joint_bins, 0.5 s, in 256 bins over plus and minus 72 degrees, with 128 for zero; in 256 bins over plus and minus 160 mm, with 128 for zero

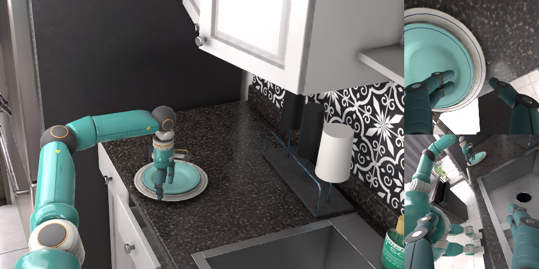R joints 89 58 -20 93 128 -90 79, 467 -86 230, -22 82 -53, 91 -2 -42, 126, tips 0 -75 146, 12 74 147, -12 74 147. L joints 122 112 -103 80 -76 87 -127, 417 623 48, 2 3 -100, -48 -88 -4, 63, tips 0 41 146, 12 -39 146, -12 -39 146. Torso joints 404. Camera 43 -838 1088, 28 82 -49, 95 -30 4

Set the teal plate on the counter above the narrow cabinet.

128 128 128 128 128 128 128 255 128 128 128 128 128 128 128 128 128 126 127 127 129 129 124 128 129 128 128 128 128 128 128 128 128 128 128
